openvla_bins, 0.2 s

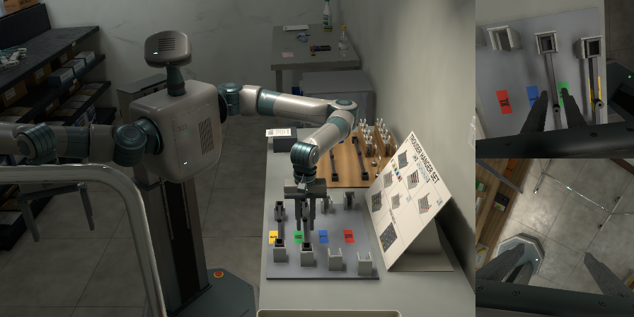R -454 187 1204, 7 88 47, -96 18 -20, 128. L 218 217 1486, 7 88 47, -99 3 11, 30. Base. Camera 974, -8 -88 -47

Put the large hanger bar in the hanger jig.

128 128 128 128 128 128 255 129 107 123 128 128 128 59 128 128 128
